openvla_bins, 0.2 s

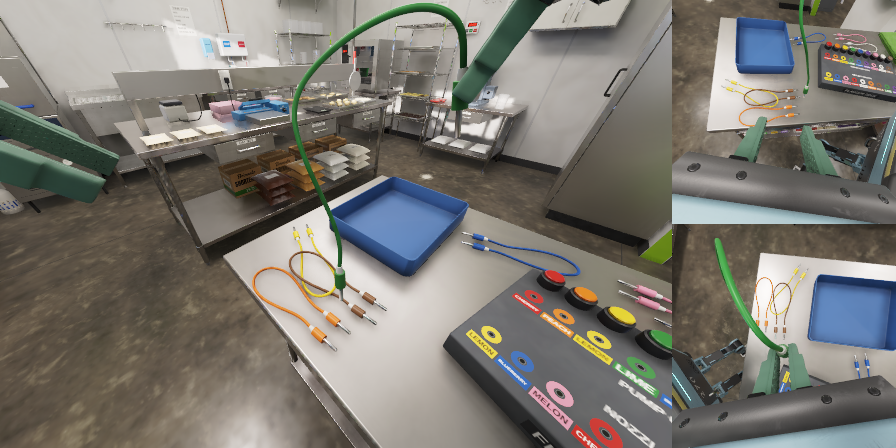R 132 -137 220, -34 61 71, 43 -57 70, 13. L -205 -44 186, 62 36 70, 47 54 -70, 46. Base. Head 0 37. Camera 1288, 0 -80 -60

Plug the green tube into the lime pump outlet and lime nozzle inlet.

118 131 123 125 130 134 0 128 128 128 128 128 128 106 128 128 128 128 128
